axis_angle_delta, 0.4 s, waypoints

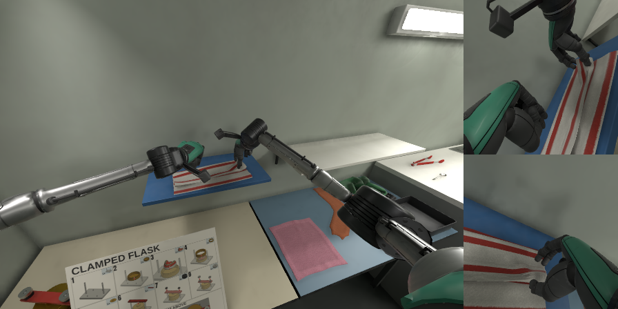R 640 -221 1184, 13 6 -99, 96 -24 11, 34, tips 15 23 124, 24 71 126, 6 71 125, -10 40 66, -21 39 60. L 621 -54 1217, 55 -8 -83, -64 60 -48, 0, tips 21 -44 81, 17 -48 125, 6 -43 75, -10 -40 66, -23 -38 59. Base. Head -17 28. Camera 88 -26 1536, 84 -25 -48, -29 -96 0

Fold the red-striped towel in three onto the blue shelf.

right position: 0.1 0.0 0.1; rotation: 0.38 -0.79 0.48 0.6; gripper: 2.4; thumb: 0.0 0.5 0.0; index: 0.0 -0.6 -0.1; middle: 0.0 -0.4 0.0; ring: 0.0 0.0 0.0; little: 0.0 0.0 0.0
left position: 0.0 0.0 0.0; thumb: 0.1 -0.1 0.0; index: 0.0 0.0 0.0; middle: 0.0 0.0 0.1; ring: 0.0 0.0 0.1; little: 0.0 0.0 0.0
base: 0.0 0.0 0.0
head: 0.0 0.3
